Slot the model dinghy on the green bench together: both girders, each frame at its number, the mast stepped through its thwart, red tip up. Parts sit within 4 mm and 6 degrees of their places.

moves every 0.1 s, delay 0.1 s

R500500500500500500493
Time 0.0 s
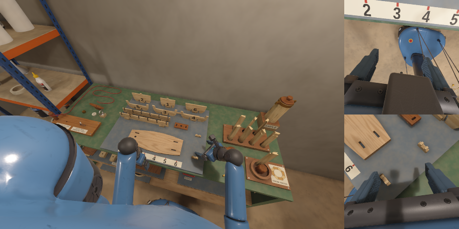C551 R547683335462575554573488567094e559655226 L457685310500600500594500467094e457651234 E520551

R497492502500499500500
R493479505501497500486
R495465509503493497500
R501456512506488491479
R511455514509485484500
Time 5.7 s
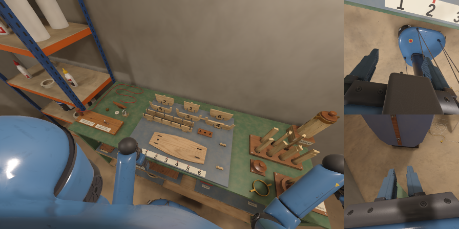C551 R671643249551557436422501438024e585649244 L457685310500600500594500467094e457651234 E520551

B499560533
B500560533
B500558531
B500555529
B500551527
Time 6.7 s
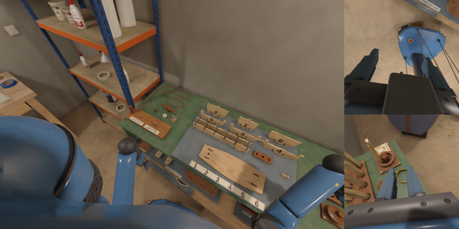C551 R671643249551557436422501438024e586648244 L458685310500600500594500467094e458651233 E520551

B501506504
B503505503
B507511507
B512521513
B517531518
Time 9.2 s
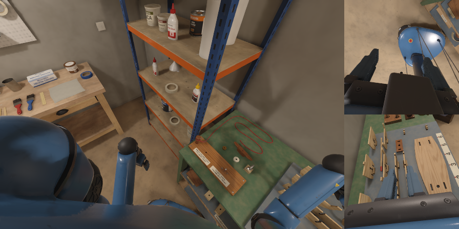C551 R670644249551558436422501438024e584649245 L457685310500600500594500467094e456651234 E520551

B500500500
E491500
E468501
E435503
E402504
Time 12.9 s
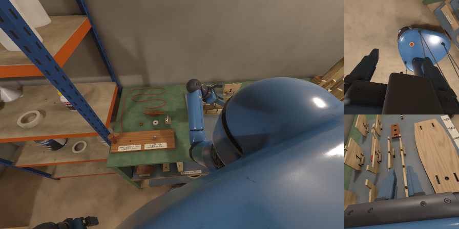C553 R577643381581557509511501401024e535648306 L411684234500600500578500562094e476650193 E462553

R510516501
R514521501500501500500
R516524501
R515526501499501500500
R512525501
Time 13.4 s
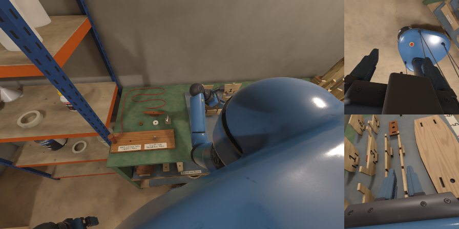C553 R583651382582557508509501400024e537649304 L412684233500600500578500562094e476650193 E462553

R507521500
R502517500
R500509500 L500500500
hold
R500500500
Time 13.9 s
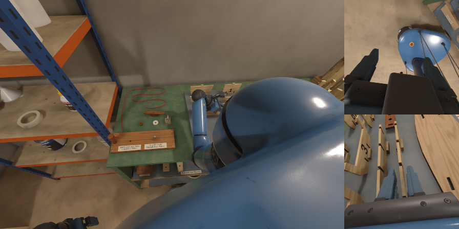C553 R586661382582557507509500400024e538650301 L412684233500600500578500562094e476650193 E462553

R500500500500500500476
hold
hold
hold
hold
hold
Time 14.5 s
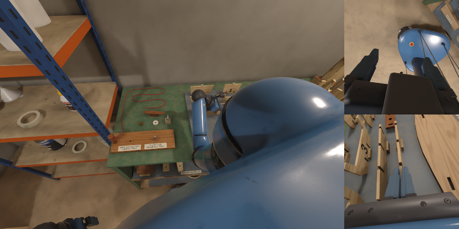C553 R586662382582557507509500400006e538650301 L412684234500600500578500562094e476650193 E462553

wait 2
R500489500
R500479499
R505478497
R512482492
R523487484500500501500
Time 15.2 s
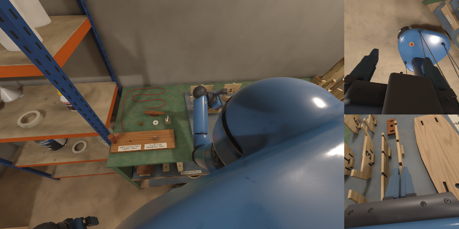C553 R588654381581558508509500400006e539649302 L412684233500600500578500562094e476650193 E462553

R532492477
R537495471500500501500
R537497466
R536498463
R534500462
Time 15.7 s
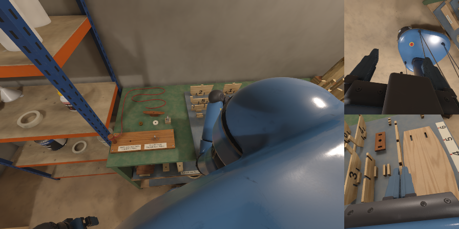C553 R606651367580559508509500400006e542651294 L411684234500600500578500562094e476650193 E462553

R531501460500500499500
R527503460500500498500
R521506465
R515510472
R508514483500501499500
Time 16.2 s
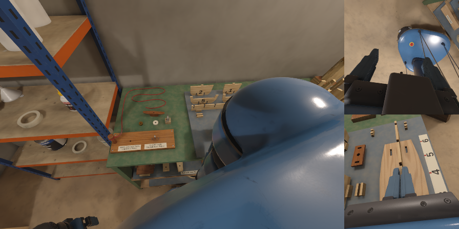C553 R621653347581558508510500400006e541654279 L412684234500600500578500562094e476650193 E462553

R502515493
R500510499
hold
hold
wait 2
R500501500
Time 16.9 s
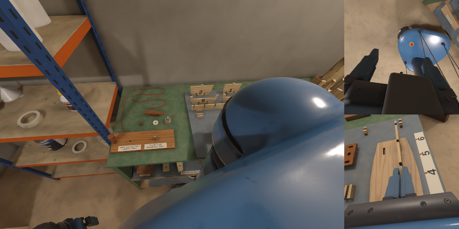C553 R622658344582557507509500400006e539654274 L412684234500600500578500562094e476650193 E462553

R500502500
R500504499
R500505499
R500506500
R500506500
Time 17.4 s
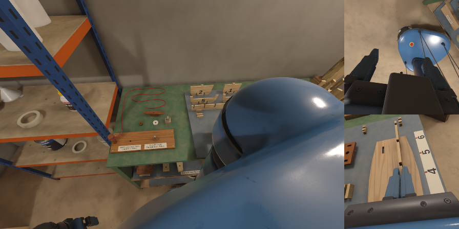C553 R622660344582557508509500400006e538654274 L412684234500600500578500562094e476650193 E462553

R500504500
hold
hold
R500501500500499500517
hold
hold
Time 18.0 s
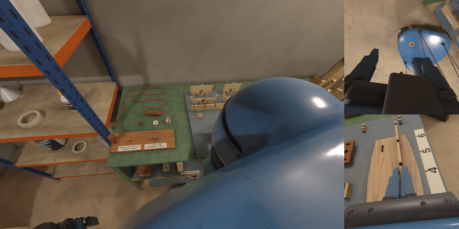C553 R622661344582557508509500400006e538654273 L412684234500600500578500562094e476650193 E462553

hold
hold
hold
R500495500
R500485500
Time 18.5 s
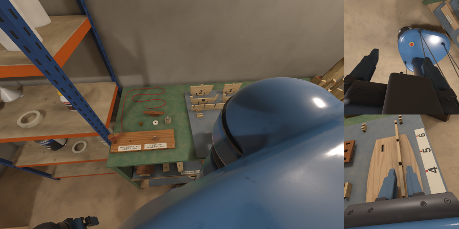C553 R622662344582557508510500400023e538654273 L412684233500600500578500562094e476650193 E462553

R499479503
R496481512500500501500
R491488522499500501500
R485495535499500501500
R478499543499500502500
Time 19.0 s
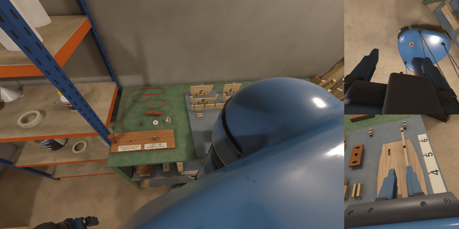C553 R620654349581558508510500400023e541654279 L412684234500600500578500562094e476650193 E462553

R473501546
R469501545
R466500542
R464499540
R462498538
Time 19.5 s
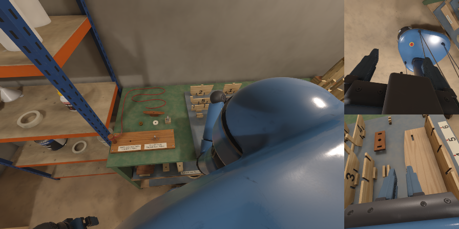C553 R605654372580559507510499400023e543651296 L412684233500600500578500562094e476650193 E462553

R460497535500500499500
R459495531
R461494526501500499500
R469494519
R479495512
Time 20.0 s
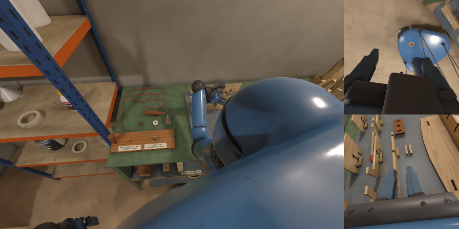C553 R583652390581558507509499400023e537646311 L412684233500600500578500562094e476650193 E462553

R491497505
R498500501
hold
hold
R508505501
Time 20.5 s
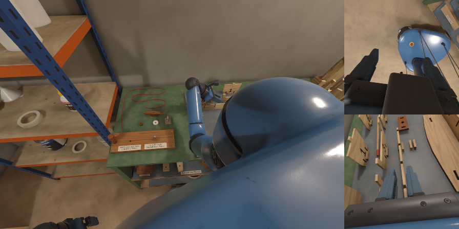C553 R577650393581558507509500400023e535644314 L412684234500600500578500562094e476650193 E462553

R516511501501500499500
R518516501
R517518501
R510518501
R503516501
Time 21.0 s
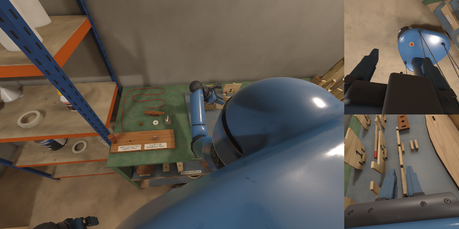C553 R584657394582557508509500400023e538645313 L412684234500600500578500562094e476650193 E462553

R500510500
hold
hold
R500499500500500500478
hold
hold
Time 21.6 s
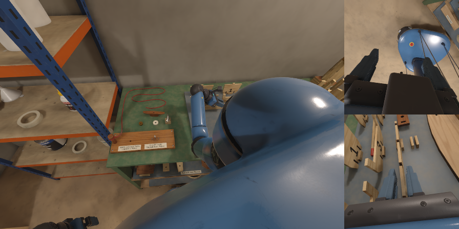C553 R585661394582557508509500400023e538646312 L412684234500600500578500562094e476650193 E462553

hold
hold
hold
hold
hold
R500489500
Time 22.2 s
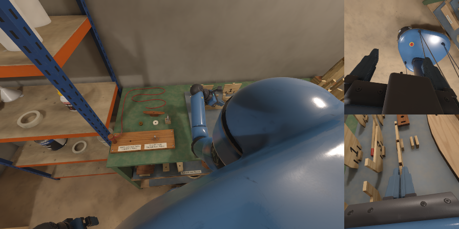C553 R585661394582557508509500400006e538646312 L412684234500600500578500562094e476650193 E462553

R501479499
R504478497
R510482494
R521486486500500501500
R531491478
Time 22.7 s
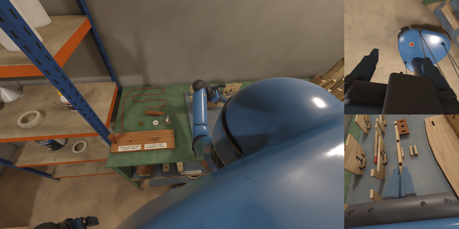C553 R590652391581558508510500400006e540646312 L412684233500600500578500562094e476650193 E462553

R537494472
R538497468499500500500
R536498466
R533500465
R531501462500501499500
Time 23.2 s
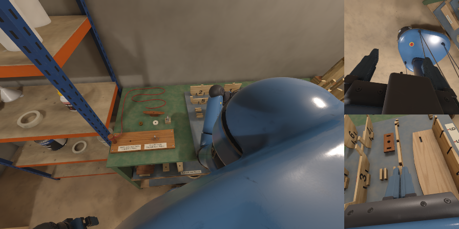C553 R608650376581559508510500400006e544649302 L411684234500600500578500562094e476650193 E462553

R529503462
R523507467500500499500
R516511474
R508514485500500499500
R502514495
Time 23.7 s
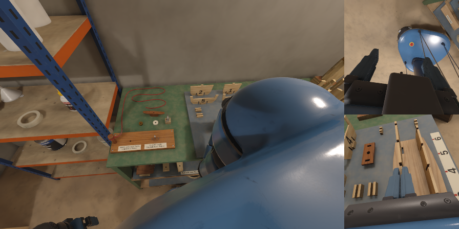C553 R621655359581557508510500400006e544653287 L411684234500600500578500562094e476650193 E462553

R500510499
hold
hold
hold
hold
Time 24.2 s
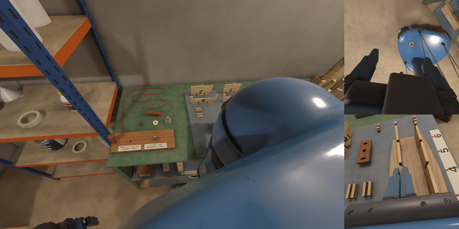C553 R621658359582557508510500400006e543653286 L412684233500600500578500562094e476650193 E462553

hold
R500500500501501500500
R500501500
R500503500
R500505500
R500505500
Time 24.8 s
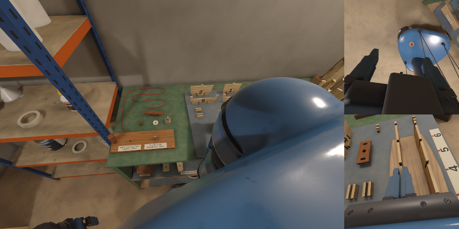C553 R621658359582557507509500400006e543653286 L412684233500600500578500562094e476650193 E462553

R500505500
R500506500
R500504500500500499500
hold
hold
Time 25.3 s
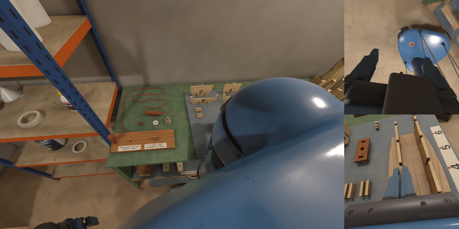C553 R621661359582557507509500400006e543653285 L412684234500600500578500562094e476650193 E462553

R500500500500500500517
hold
hold
hold
R500500500
hold
